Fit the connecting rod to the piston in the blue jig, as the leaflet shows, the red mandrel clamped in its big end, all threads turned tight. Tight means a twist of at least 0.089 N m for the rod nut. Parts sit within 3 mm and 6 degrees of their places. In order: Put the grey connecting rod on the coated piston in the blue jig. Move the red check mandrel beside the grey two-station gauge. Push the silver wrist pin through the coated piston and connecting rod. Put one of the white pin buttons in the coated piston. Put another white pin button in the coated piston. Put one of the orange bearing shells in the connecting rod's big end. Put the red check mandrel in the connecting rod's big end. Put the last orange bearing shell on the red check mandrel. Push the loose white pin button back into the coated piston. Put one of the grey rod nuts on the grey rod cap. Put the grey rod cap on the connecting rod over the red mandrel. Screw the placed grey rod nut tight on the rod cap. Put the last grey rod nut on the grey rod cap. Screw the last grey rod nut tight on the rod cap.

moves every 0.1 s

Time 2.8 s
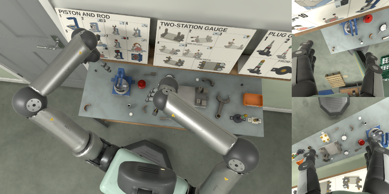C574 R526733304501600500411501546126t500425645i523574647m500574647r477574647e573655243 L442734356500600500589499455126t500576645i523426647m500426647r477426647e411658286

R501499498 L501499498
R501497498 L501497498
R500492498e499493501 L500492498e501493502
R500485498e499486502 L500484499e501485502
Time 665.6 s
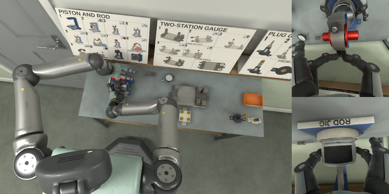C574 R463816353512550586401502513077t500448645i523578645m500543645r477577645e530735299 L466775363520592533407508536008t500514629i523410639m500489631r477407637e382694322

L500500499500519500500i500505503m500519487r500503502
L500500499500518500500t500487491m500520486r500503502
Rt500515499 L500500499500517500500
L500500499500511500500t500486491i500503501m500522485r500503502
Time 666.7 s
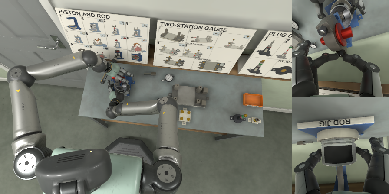C574 R463816353512550586401502513077t500448645i523578645m500543645r477577645e530735299 L466775363529592525422508562008t500514630i523422645m500488631r477416643e377694321

Lt500501500i500498499m500500501r500499500
Lm500499500
Rt500514500 Lt500501500
Lt500502500m500498500
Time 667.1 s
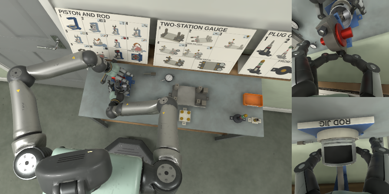C574 R463816353512550586401502513077t500448645i523578645m500543645r477577645e530735299 L466775363529592525422508562010t500515629i523420644m500488631r477414642e377694321

Lt500504500m500496500r500500499
Rt500515500 Lt500503500m500496500r500499499
Li500497499r500498498
Rt500515499 Lt500500499i500488493m500499500r500490493
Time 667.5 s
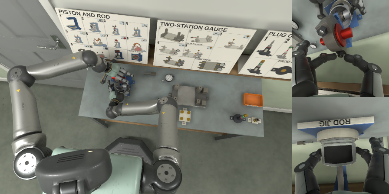C574 R463816353512550586401502513077t500448645i523578645m500543645r477577645e530735299 L466775363529592525422508562016t500518629i523418643m500484631r477414641e377694321

Lt500499500i500484490r500488492
Li500484490m500501499r500487491
Rt500514500 Li500488492r500491493
Li500493494r500495495
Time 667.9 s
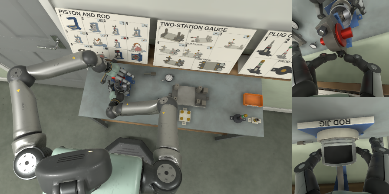C574 R463816353512550586401502513077t500448645i523578645m500543645r477577645e530735299 L466775363529592525422508562015t500517629i523400631m500484631r477400632e377694321

hold
Rt500515500 Li500498498r500496496
Li500498498r500498498
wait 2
Lr500498498
Li500497498
L501499499500499500500r500498498
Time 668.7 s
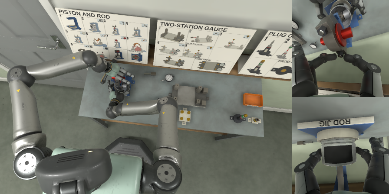C574 R463816353512550586401502513077t500448645i523578645m500543645r477577645e530735299 L466775363529592525422508562015t500517629i523402634m500484631r477403634e377694321

L501499498503491498500i500496496
L501500497506482495500i500497497r500496497
Rt500515499 L501500497507478494500
L501499498507479495500
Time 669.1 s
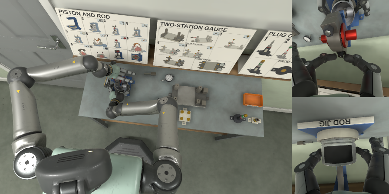C574 R463816353512550586401502513077t500448645i523578645m500543645r477577645e530735299 L466775363527589537410509544015t500517629i523398630m500485631r477403634e376697320

Rt500514499 L502499498505486497500i500499499r500496496
Lr500496496
hold
Rt500515500
hold
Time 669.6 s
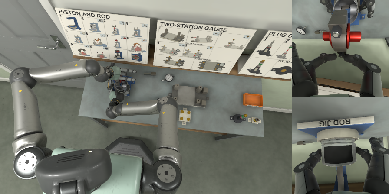C574 R463816353512550586401502513077t500448645i523578645m500543645r477577645e530735299 L466775363525586544406510533015t500517629i523398629m500485631r477401633e377698321

Rt500514500
hold
Rt500515500
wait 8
L500499499t500499499m500501500
L499498498t500495499m500504500
Lt500495500m500505500
L500499499m500505500
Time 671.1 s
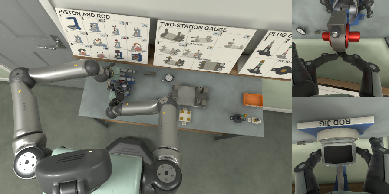C574 R463816353512550586401502513077t500448645i523578645m500543645r477577645e530735299 L466775363525586544406510533008t500513629i523398629m500488631r477401633e376698321

Lt500496500m500505500
Lt500499499m500504498r500496497
Lt500493495i500504503m500513492r500499499
Lt500488491i500506505m500521485r500502502
Lt500486490i500506505m500523483r500507505
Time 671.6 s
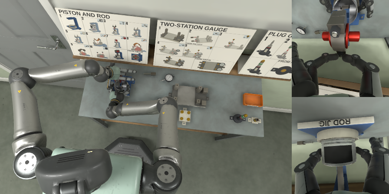C574 R463816353512550586401502513077t500448645i523578645m500543645r477577645e530735299 L466775363525586544406510533007t500513629i523400631m500488631r477400632e376698321

L501499499500501500500t500485490i500506505m500524483
L501499499500509500500i500506505m500525482r500506505
L500500499500517500500i500507505r500507504
L500500499500520499500i500507504r500507504
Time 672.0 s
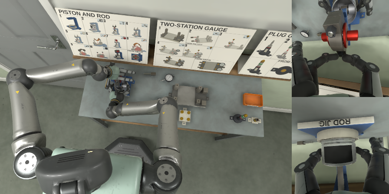C574 R463816353512550586401502513077t500448645i523578645m500543645r477577645e530735299 L466775363528586542409510541007t500513629i523406636m500489631r477407637e373698319

L500500500500521500500i500507504r500507504
L500500500500521500500i500507504r500507504
L500501500500520500500i500507504m500525480r500507504
L501501499500513500500i500507504r500507504
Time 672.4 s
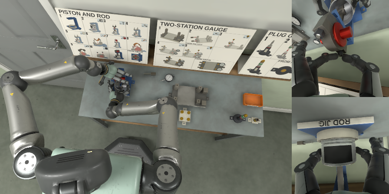C574 R463816353512550586401502513077t500448645i523578645m500543645r477577645e530735299 L466774363541586530428511569007t500512628i523416642m500488633r477417643e367698317

Li500507503m500526479
Lt500488493m500527478r500503501
Rt500515499 Lt500490496m500518488
Lr500501500
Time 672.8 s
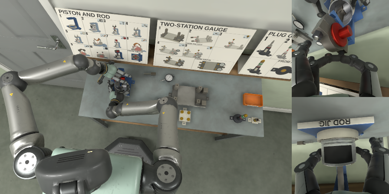C574 R463816353512550586401502513077t500448645i523578645m500543645r477577645e530735299 L466775363543586528431511572000t500507625i523423645m500496627r477422645e367698317

Lt500504505i500475484m500498504r500475484
Rt500514500 Lt500504504i500479488m500495503
Lt500507503i500481488m500492502
Lt500508502i500492494m500489502r500493494
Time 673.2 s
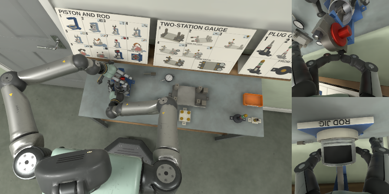C574 R463816353512550586401502512077t500448645i523578645m500543645r477577645e530735299 L465774363543586528431511572001t500510627i523401632m500491629r477398630e366698317

Rt500515499 Lt500509502i500495496m500490502
Lt500509503m500494501
Lt500509504m500499500
Rt500514500
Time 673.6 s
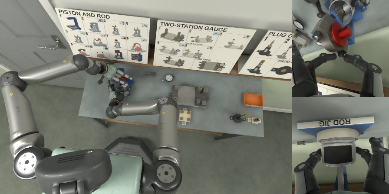C574 R463816353512550586401502512077t500448645i523578645m500543645r477577645e530735299 L466775363543586528431511572016t500518629i523397629m500484631r477398629e367698317

Lt500502502
Lt500498500
Rt500515500
hold
Rt500515499
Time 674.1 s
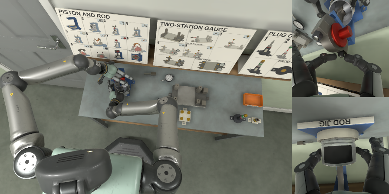C574 R463816353512550586401502512077t500448645i523578645m500543645r477577645e530735299 L466775363543586528431511572015t500517629i523397629m500485631r477398629e367698317

hold
hold
Rt500514500
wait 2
Rt500515499
L501499499501499499500
L501500498505493495500
Rt500514500 L500500497509487489500
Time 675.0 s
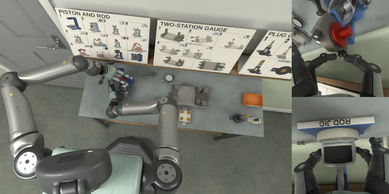C574 R463816353512550586401502512077t500448645i523578645m500543645r477577645e530735299 L466775363544584532428511569015t500517629i523397629m500485631r477398629e365700316

L499500497511485487500e478517486
L499500497511485487500
Rt500515500 L501499498507491492500
hold
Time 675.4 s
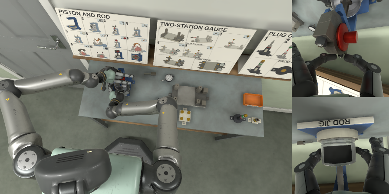C574 R463816353512550586401502512077t500448645i523578645m500543645r477577645e530735299 L465775363549570552418515556015t500517629i523397629m500485631r477398629e357707310

Rt500515499 L502499499
hold
hold
hold
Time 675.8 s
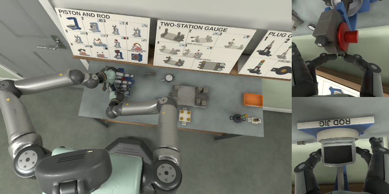C574 R463816353512550586401502513077t500448645i523578645m500543645r477577645e530735299 L466775363549570552418515556015t500517629i523397629m500485631r477398629e357707310

Rt500514500
hold
hold
Rt500515500
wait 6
Lt500497500m500503500
L500499499t500495500m500505500
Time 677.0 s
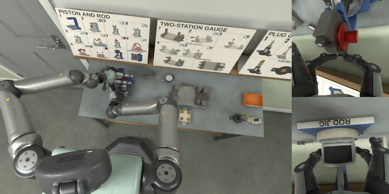C574 R463816353512550586401502513077t500448645i523578645m500543645r477577645e530735299 L466775363549570552418515556013t500516629i523397629m500486631r477398629e357707310

Lm500505500
Lt500496500m500505500
L501499499t500500499m500501499
Lt500498497i500502501m500506496r500502502
Li500503502r500504503
Lt500496498i500503502m500506497
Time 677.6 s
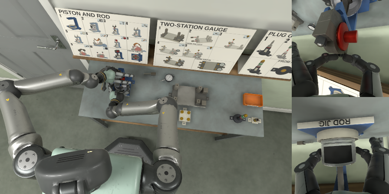C574 R463816353512550586401502513077t500448645i523578645m500543645r477577645e530735299 L465775363549570552418515556008t500514629i523399631m500488630r477399631e357707310

Li500504504m500507497r500503502
L500499499500501500500t500495498i500503503r500504503
L500499499500508500500t500495497i500505504m500509496r500504503
L500499500500516500500t500494497i500502501r500504503
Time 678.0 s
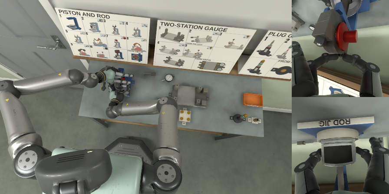C574 R463816353512550586401502513077t500448645i523578645m500543645r477577645e530735299 L465775363551570549421516560008t500514629i523404635m500488631r477404634e356706310

L500499500500519500500m500511494r500504503
Rt500514499 L500499500500520500500
L500500500500521500500t500493496i500496497m500513492r500503502
Rt500515499 L500500500500519500500i500497497m500514491r500503502
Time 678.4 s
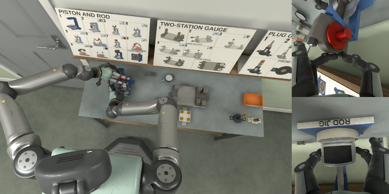C574 R463816353512550586401502513077t500448645i523578645m500543645r477577645e530735299 L465775363564570532443516580009t500513629i523408638m500487632r477407637e353705308

L501499500500511500500
L501499499500504500500t500492496i500498498m500516489r500503502
Rt500514500
Li500497498m500518488r500503502
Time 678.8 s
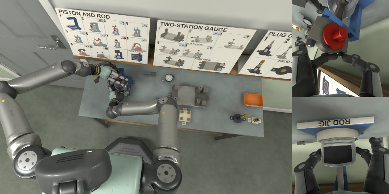C574 R463816353512550586401502512077t500448645i523578645m500543645r477577645e530735299 L465775363567570525451516586009t500513628i523409639m500487632r477410639e353705308

hold
Rt500515500 Lt500491495i500497498m500519486r500503502
Lt500492496i500499499m500517488
Lt500497499i500501501m500508496r500501500
Lt500501500m500500501r500498499
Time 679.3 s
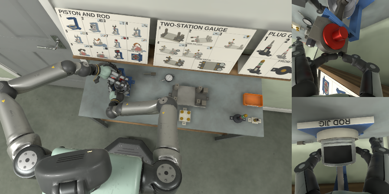C574 R463816353512550586401502513077t500448645i523578645m500543645r477577645e530735299 L465775363567570526451516586009t500513629i523407637m500487632r477414641e353705308

Lm500499500
Lr500498499
Rt500515499 Lt500502500m500498500
Lt500503500m500497500
L501499499t500502500i500497498m500497499r500496497
Rt500514500 Li500496497r500495497
hold
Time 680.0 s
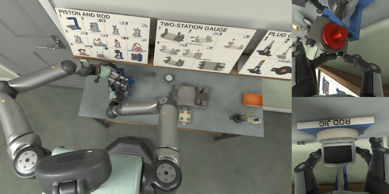C574 R463816353512550586401502513077t500448645i523578645m500543645r477577645e530735299 L465775363567570525451516586014t500516629i523406636m500484632r477409638e353705308

hold
Rt500515499
hold
hold
Rt500514500
hold
hold
Rt500515499
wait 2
Rt500514500 L502499498497493507500
L504499498492483517500e533481523
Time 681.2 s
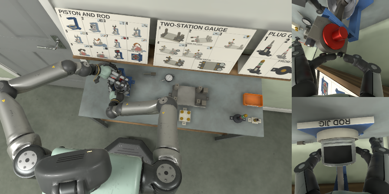C574 R463816353512550586401502513077t500448645i523578645m500543645r477577645e530735299 L465775363563573527447515583015t500516628i523404635m500484631r477407637e355703310

L506498498488478523500r500499499e550474531
Rt500515500e500501500 L505497499486476524500i500498498m500500501r500497498e563473531
L503496500489474516500i500496496m500501500r500494495e552482522
Rt500515499 L501497499495473507500r500494495e533491512
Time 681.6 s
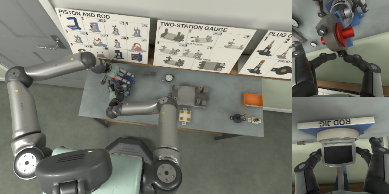C574 R463816353512550586401502512077t500448645i523578645m500543645r477577645e530735299 L466775363529592528419509557015t500516628i523404635m500484632r477403634e376694321

L500498498499472502500i500496497m500501499r500496496
L500499497500473501500i500497498r500495496
Rt500514500 L501499498500481500500i500496497
Li500496496r500495495
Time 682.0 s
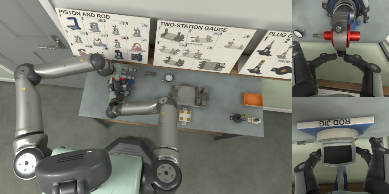C574 R463816353512550586401502513077t500448645i523578645m500543645r477577645e530735299 L466775363517592534404508527014t500516628i523402634m500485631r477402633e384693323

Li500496496
Rt500515499 Li500496496r500497497
L500499498i500496496
Li500496496
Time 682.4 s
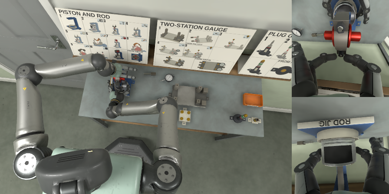C574 R463816353512550586401502513077t500448645i523578645m500543645r477577645e530735299 L466775363516592535403508523014t500516629i523402633m500485631r477400632e385693323

Rt500514500
hold
Lr500496496
Rt500515500 Li500496496
hold
hold
hold
Li500496496
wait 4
L500500499t500499501i500495495m500502500r500497498
L500501498500499501500t500496501m500505500
Lm500505500
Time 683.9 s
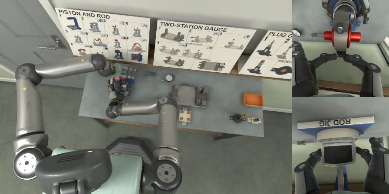C574 R463816353512550586401502513077t500448645i523578645m500543645r477577645e530735299 L466775363515593535403507523012t500515629i523402634m500486631r477399630e385693323

Lt500498500m500505500
Lt500500499m500501499
Lt500497497i500496497m500506496r500502502
Li500497498r500504503
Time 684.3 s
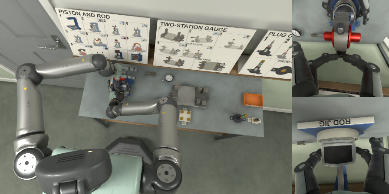C574 R463816353512550586401502513077t500448645i523578645m500543645r477577645e530735299 L466775363515593535403507523008t500514629i523401633m500489631r477398630e385693323

Lt500496498i500499499m500506497r500505504
Lr500504503
L501499499500502500500t500495498i500501501m500507497r500504503
L500499499500508500500m500508496r500504503
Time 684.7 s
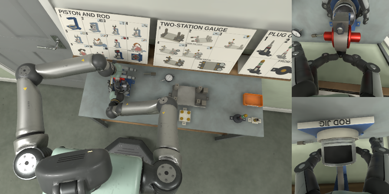C574 R463816353512550586401502513077t500448645i523578645m500543645r477577645e530735299 L466775363516593534403507525008t500514629i523403634m500489631r477403634e385693323

L500499499500515500500t500494497i500500499m500509495r500504503
L500500499500519500500
L500500499500519500500t500494497i500501501m500510494r500503502
L500500499500519500500t500493497i500505504m500511494r500503502
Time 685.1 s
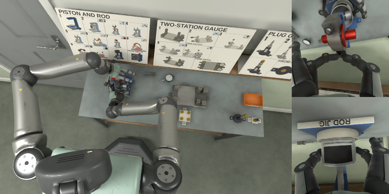C574 R463816353512550586401502513077t500448645i523578645m500543645r477577645e530735299 L466775363525593529414507550008t500514629i523403634m500489631r477407636e380693322

L500500500500518500500
L500501499500511500500t500492495i500503502m500513492r500503502
Rt500515499 Lt500491495i500502501m500514492r500503502
L501501499500501500500i500502501m500515491r500503502
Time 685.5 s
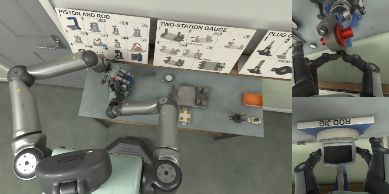C574 R463816353512550586401502513077t500448645i523578645m500543645r477577645e530735299 L466775363528592525422507562008t500514629i523408637m500488631r477410638e377694321

Lt500490494i500504502m500516490r500503502
Rt500514500 Li500504503
Li500504502m500517489r500503502
Lt500489493i500504502m500518488
Rt500515499 Lt500491495i500502501m500515491
Lt500496498i500499499m500506497r500499500
Lt500501500i500497499m500500501r500498499
Rt500514500 Lm500499500
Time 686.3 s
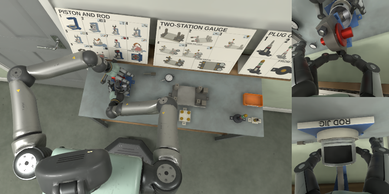C574 R463816353512550586401502513077t500448645i523578645m500543645r477577645e530735299 L466775363529592525422507562008t500515629i523412640m500488631r477412640e377694321

Lt500502500
Lm500498500
Rt500515499 Lt500503500m500497500
Lm500497500
Lt500501500
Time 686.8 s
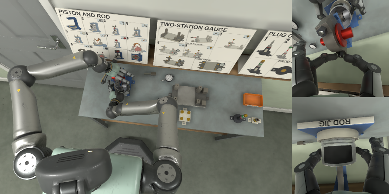C574 R463816353512550586401502513077t500448645i523578645m500543645r477577645e530735299 L466775363529592525422507562014t500517629i523411640m500485631r477412640e377694321

Rt500514500 Li500494496r500494496
Li500491493r500490493
Li500491493r500489492
Rt500515500 Li500493494r500491493
